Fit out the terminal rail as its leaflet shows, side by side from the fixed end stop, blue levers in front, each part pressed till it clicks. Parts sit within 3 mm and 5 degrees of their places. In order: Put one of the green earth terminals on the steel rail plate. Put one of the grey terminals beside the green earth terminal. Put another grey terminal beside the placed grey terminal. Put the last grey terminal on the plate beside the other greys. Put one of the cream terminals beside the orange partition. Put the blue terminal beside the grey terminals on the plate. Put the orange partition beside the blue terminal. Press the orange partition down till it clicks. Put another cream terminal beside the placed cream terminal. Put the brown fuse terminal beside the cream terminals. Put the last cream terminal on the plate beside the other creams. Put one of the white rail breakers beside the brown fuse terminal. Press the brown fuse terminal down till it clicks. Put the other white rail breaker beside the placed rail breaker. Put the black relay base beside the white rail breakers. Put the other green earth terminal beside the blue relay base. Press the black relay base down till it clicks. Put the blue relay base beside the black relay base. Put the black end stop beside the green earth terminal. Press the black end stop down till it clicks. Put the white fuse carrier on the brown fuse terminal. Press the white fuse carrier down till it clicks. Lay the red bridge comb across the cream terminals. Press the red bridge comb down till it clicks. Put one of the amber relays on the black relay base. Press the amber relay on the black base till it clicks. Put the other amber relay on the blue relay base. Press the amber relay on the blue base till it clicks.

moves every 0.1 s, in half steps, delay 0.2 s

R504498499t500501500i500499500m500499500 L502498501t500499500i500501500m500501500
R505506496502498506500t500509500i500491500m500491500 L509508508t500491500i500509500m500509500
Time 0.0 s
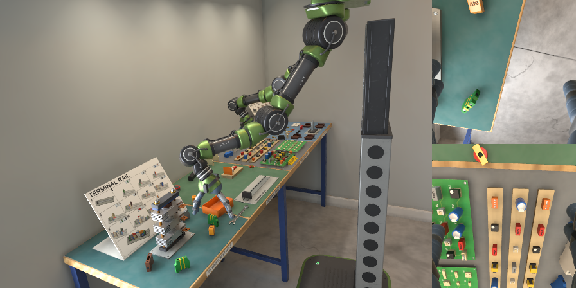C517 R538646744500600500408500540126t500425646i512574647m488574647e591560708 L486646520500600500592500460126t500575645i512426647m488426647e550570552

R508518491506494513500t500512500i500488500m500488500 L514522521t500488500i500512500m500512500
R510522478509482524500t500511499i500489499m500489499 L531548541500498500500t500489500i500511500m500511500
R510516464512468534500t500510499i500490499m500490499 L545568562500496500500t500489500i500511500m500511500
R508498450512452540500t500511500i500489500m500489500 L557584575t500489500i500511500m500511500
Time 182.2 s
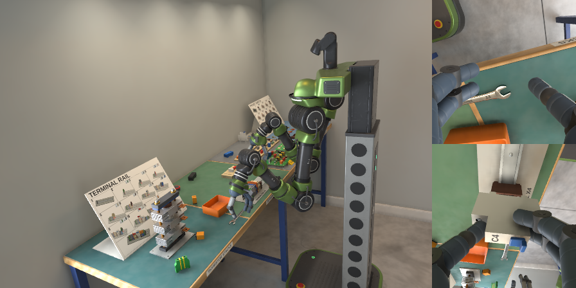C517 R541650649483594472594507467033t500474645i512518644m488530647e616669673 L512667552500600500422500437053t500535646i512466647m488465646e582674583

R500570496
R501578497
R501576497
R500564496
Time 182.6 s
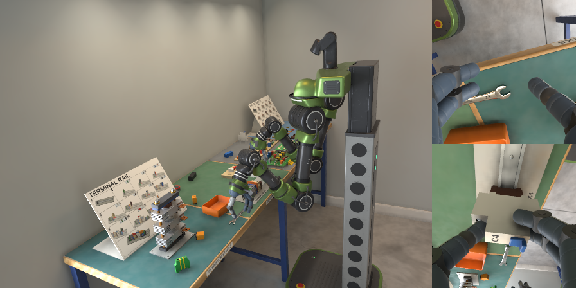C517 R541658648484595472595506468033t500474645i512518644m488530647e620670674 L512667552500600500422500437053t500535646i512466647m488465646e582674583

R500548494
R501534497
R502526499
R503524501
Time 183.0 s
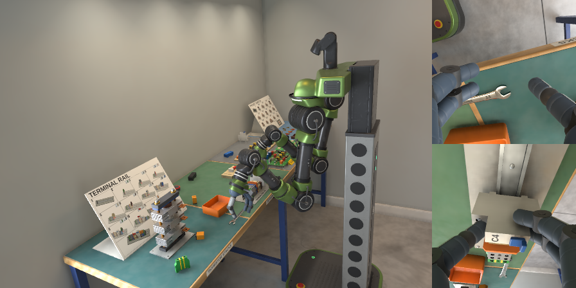C517 R540669648484595472595506468033t500474645i512518644m488530647e630673677 L512667552500600500422500437053t500535646i512466647m488465646e582674583

R503526503
R503532503
R503532503t500514496i500498500m500486498
Rt500516495i500496499m500484497
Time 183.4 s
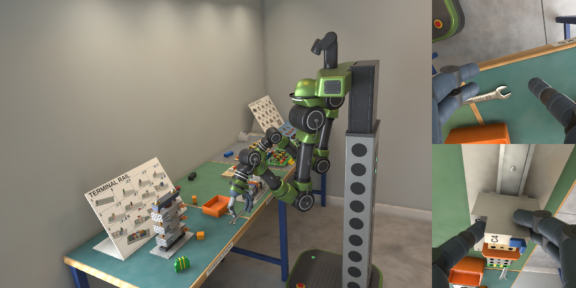C517 R540670648482594471594508468033t500474645i512518644m488530646e631673678 L513667552500600500422500437053t500535646i512466647m488465646e582674583

R503530501503500497500t500519494i500495499m500481497
Ri500495499
Ri500497499
hold
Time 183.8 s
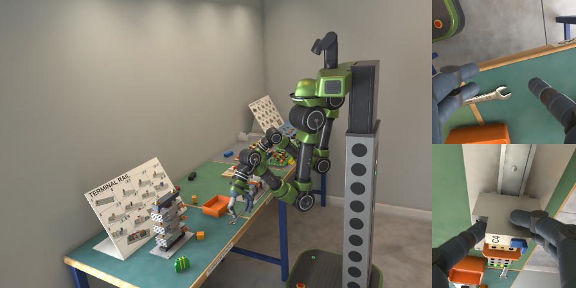C517 R540670648482594470594508468030t500475644i512513643m488531645e632673678 L513667552500600500422500437053t500535646i512466647m488465646e582674583

R504522500t500509498i500501500m500490499
R504508500t500500501m500499500
R504498500t500498500i500503501m500501500
R506492500t500497500i500504501m500503500
R506490498t500496500i500505501m500504501
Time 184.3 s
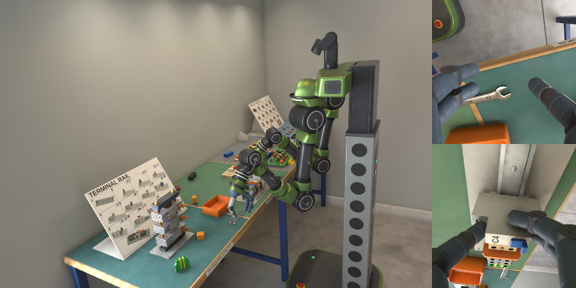C517 R540670648482594471594508468030t500475645i512513643m488531645e631673678 L513667552500600500422500437053t500535646i512466647m488465646e582674583

R507490497t500494500i500512501m500507500
R508486499t500494501i500515502m500504501
R506476500i500513502m500500501
R503462501i500509502m500496501
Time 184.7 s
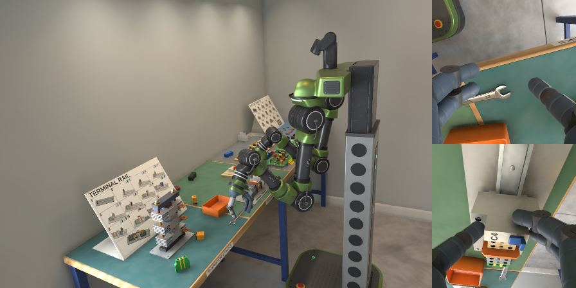C517 R541669647483594472595507468043t500469645i512521644m488537646e630673677 L512667552500600500422500437053t500535646i512466647m488465646e582674583

R503450501
R491432499502500506500t500505500i500496501m500493500
R471414499505502517500i500495500
R451394503508506529500t500505500i500495500m500495500
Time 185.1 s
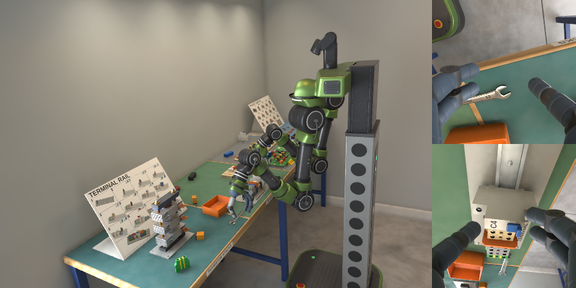C517 R541664647483594472594507468050t500466646i512532647m488534647e627672676 L512667552500600500422500437053t500535646i512466647m488465646e582674583

R437380516509512537500t500501500i500499500m500498500
R432376533507518538500t500508498i500494499m500494499
R430380556505526537500t500502500i500498500m500497500
R431392579502532532500t500507499i500495499m500495499
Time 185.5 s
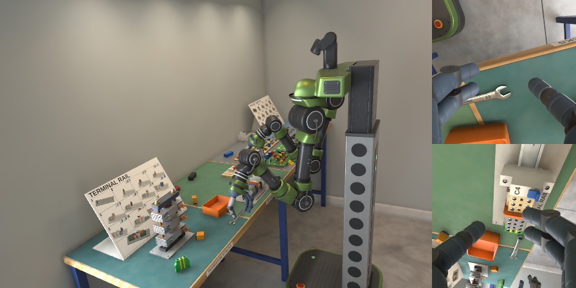C517 R534648648470592476592521466040t500471646i512528647m488529647e617669672 L512667552500600500422500437053t500535646i512466647m488465646e582674583

R434404600499536529500t500498501i500501500m500499500
R437420618497538523500
R442434631495540519500
R450448638494540516500t500499500m500501500
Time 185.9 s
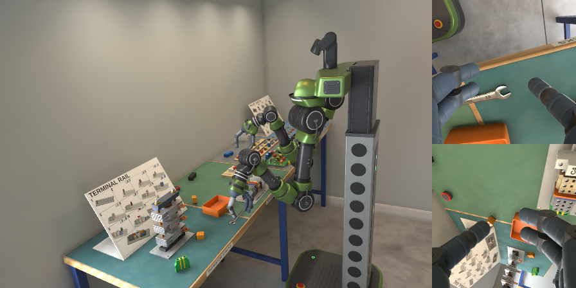C517 R521629659450585484579538452031t500476645i512524646m488524646e605663671 L512667552500600500422500437053t500535646i512466647m488465646e582674583

R455458645493540514500
R462468651491540510500
R468476655491538510500
R474484659491538508500
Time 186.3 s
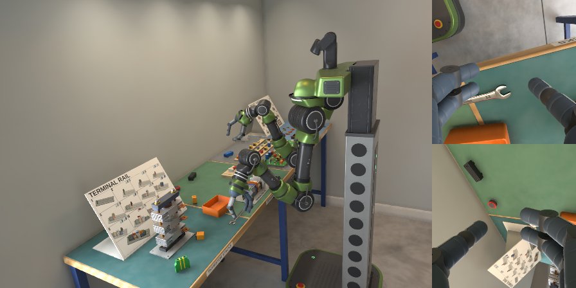C517 R511620682439579494562543435035t500473646i512525646m488525646e596659678 L512667552500600500422500437053t500535646i512466647m488465646e582674583

R479490661491538508500
R486496662490538507500
R493500664490536507500
R499504663488536507500
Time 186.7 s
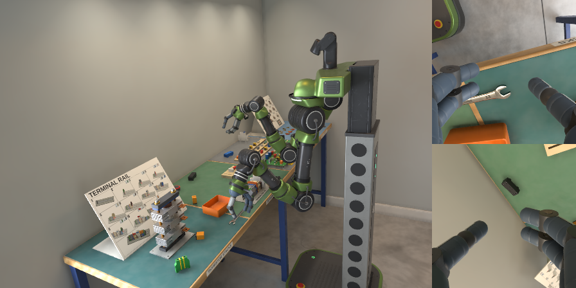C517 R505616708435576503544541420035t500473646i512525646m488525646e592656688 L512667552500600500422500437053t500535646i512466647m488465646e582674583

R505508665488534507500
R511510665488534507500
R517514664489534505500
R524518664489534505500
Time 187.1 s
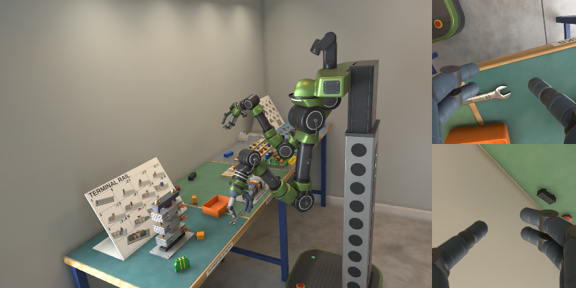C517 R504617736434574511525536410035t500473646i512525646m488525646e591653700 L512667552500600500422500437053t500535646i512466647m488465646e582674583

R527520662489532505500
R534524662488532507500
R539526659488530507500
R544530660490530507500
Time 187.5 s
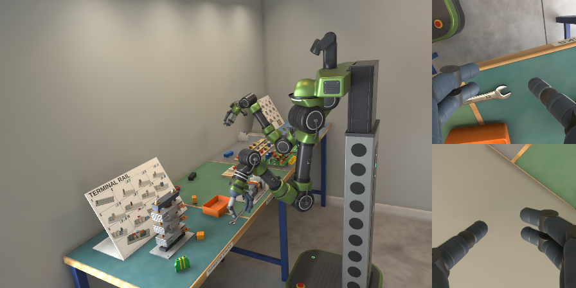C517 R506620764435574518507530405035t500473646i512525646m488525646e592651712 L512667552500600500422500437053t500535646i512466647m488465646e582674583

R549532657490530507500
R552538654490530507500
R556538652488530507500
R559542651488528507500
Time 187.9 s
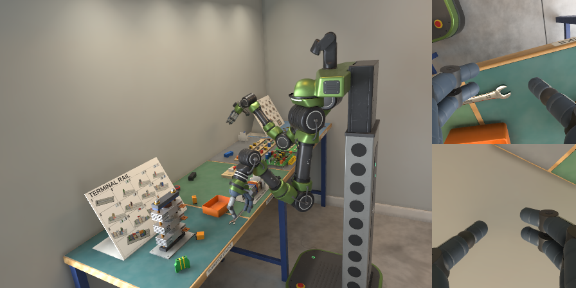C517 R513626794436573525487522403035t500473646i512525646m488525646e597647725 L513667552500600500422500437053t500535646i512466647m488465646e582674583

R563546649488528507500
R566550646491528508500
R567556643491526508500
R566562641491526508500
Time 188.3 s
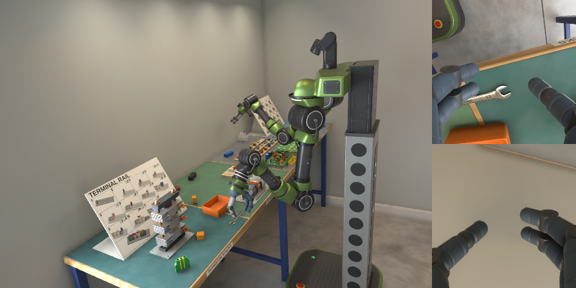C517 R521632817438573529473515405035t500473646i512525646m488525646e600644733 L513667552500600500422500437053t500535646i512466647m488465646e582674583

R564570640489524509500
R556574633491520508500
R542580619492516508500
R524576594494510507500
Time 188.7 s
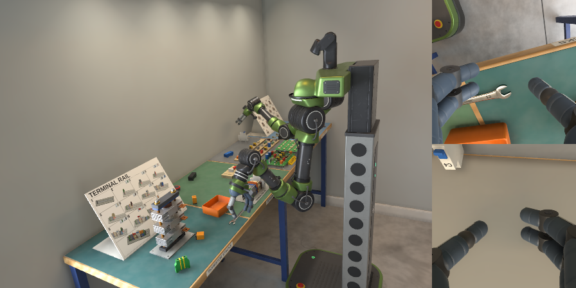C517 R532642841439572533458507409035t500473646i512525646m488526646e605639743 L513667553500600500422500437053t500535646i512466647m488465646e582674583

R508564564495506504500
R498544536
hold
hold
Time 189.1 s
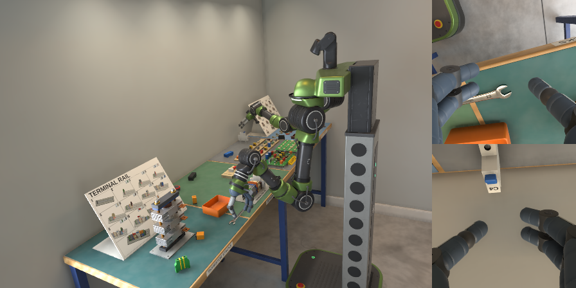C517 R537655860438571534452500412035t500473646i512525646m488525646e607630751 L513667553500600500422500437053t500535646i512466647m488465646e582674583

hold
hold
hold
hold
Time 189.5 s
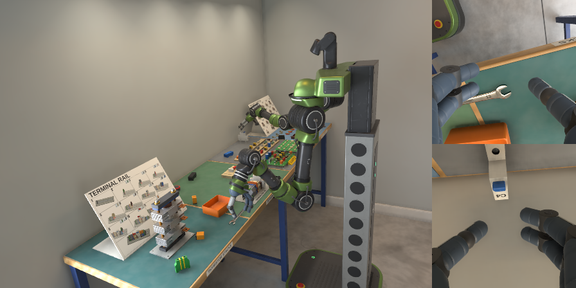C517 R536658861438571534451500413035t500473646i512525646m488526646e606627753 L513667553500600500422500437053t500535646i512466647m488465646e582674583

hold
R498496496
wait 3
R509518496
R515538494
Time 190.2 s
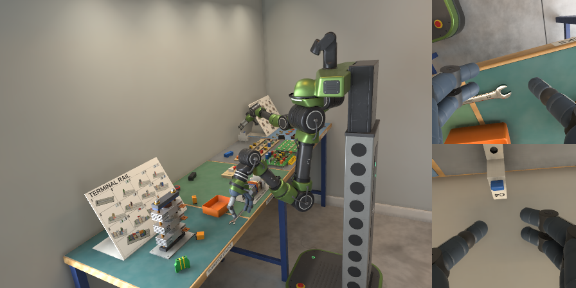C517 R536658861438571534451500413035t500473646i512525646m488526646e606627753 L513667553500600500422500437053t500535646i512466647m488465646e582674583

R516558496
R509560496t500504500i500496500m500497500
R506556498t500505500m500496500
R503548497t500509500i500492500m500492500
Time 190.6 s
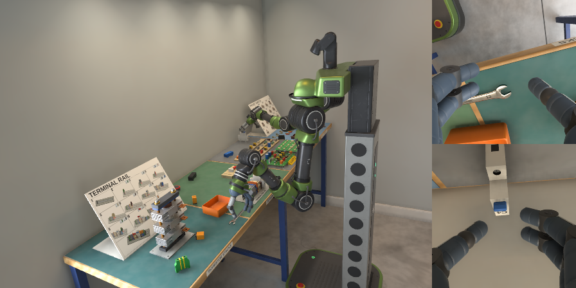C517 R538665861438571534452500413035t500474646i512525646m488525646e607630752 L513667553500600500422500437053t500535646i512466647m488465646e582674583

R503534497t500504499i500498500m500498500
R501518497t500516494i500488497m500488497
Rt500504500i500495500m500496500
Rm500497501
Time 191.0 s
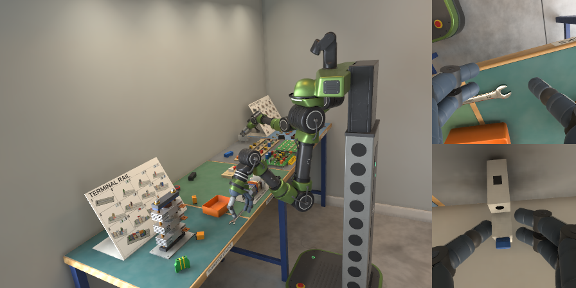C517 R538673861438571534451500413021t500481645i512519646m488520646e608630751 L513667553500600500422500437053t500535646i512466647m488465646e582674583

Rt500508497i500492498m500493498
R501498497t500523487i500482492m500482492
R502492499t500528483i500479490m500479490
R502484499t500523487i500481491m500481491
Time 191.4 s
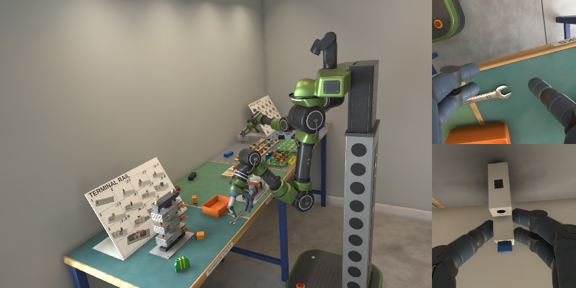C517 R538673861438571534451500413013t500485644i512515646m488516646e608630752 L513667553500600500422500437053t500535646i512466647m488465646e582674583

R502472499t500523488i500479490m500479491
R501464497i500478490
R503472497t500523488i500477490m500478490
R501482497
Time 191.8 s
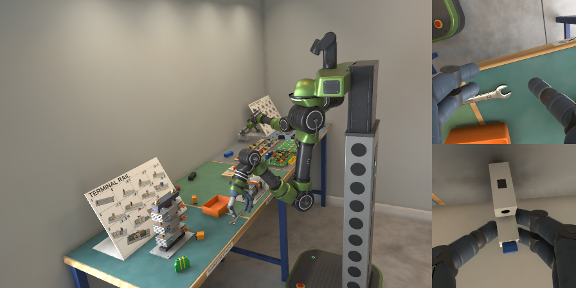C517 R538671861438571534452500413011t500488643i512516646m488516646e608630752 L513667553500600500422500437053t500535646i512466647m488465646e582674583

hold
hold
hold
R505476485
R504456468502502499500
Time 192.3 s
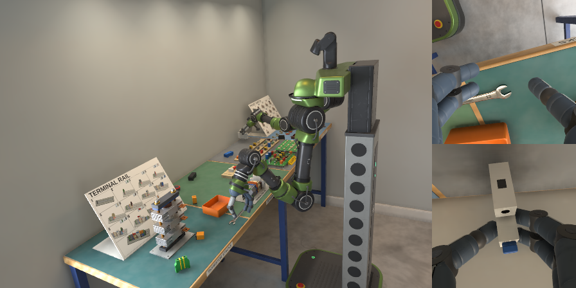C517 R538669861438571534451500413011t500488643i512516646m488516646e607630752 L513667553500600500422500437053t500535646i512466647m488465646e582674583

R488432431503500497500
R466422399504498494500
R445422369503494492500
R430430354503492492500t500522489i500478490
